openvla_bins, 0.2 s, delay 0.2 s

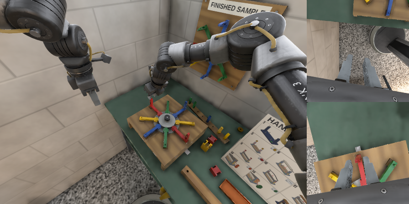R -7 -35 692, -21 45 87, 79 -44 42, 24. L -213 -9 461, 0 68 73, 52 63 -58, 24. Base. Head 0 47. Camera 668, 0 -68 -73

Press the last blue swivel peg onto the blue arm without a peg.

162 132 124 129 104 101 56 128 128 128 128 128 128 55 128 128 128 128 128
